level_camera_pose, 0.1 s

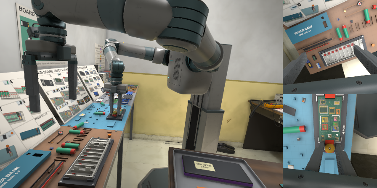R -132 307 870, 0 100 0, 98 0 -18, 32. L -244 137 449, 1 100 0, 28 0 96, 128. Base. Camera 352, 2 21 98, 100 -7 0
R467577467500600500598500482032 L439534362501600500528500596128 B500500500

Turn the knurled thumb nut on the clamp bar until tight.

R467577467500600500598500482021
